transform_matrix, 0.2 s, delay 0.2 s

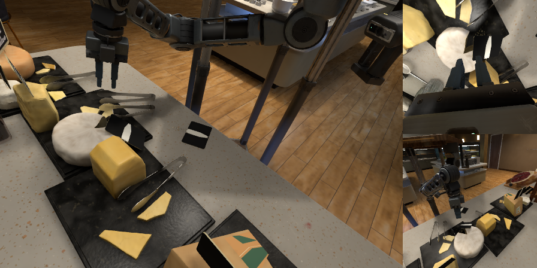R 465 -559 1074, 6 -11 -99, -23 97 -12, 25. Camera 1032 -375 1435, -73 14 -67, 3 98 17
matrix: -0.971 -0.233 0.058 0.465 -0.238 0.965 -0.109 -0.559 -0.031 -0.120 -0.992 1.074; gripper: 0.025

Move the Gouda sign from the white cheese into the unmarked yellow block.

matrix: -0.921 0.013 0.390 0.430 0.098 0.975 0.199 -0.550 -0.378 0.222 -0.899 1.045
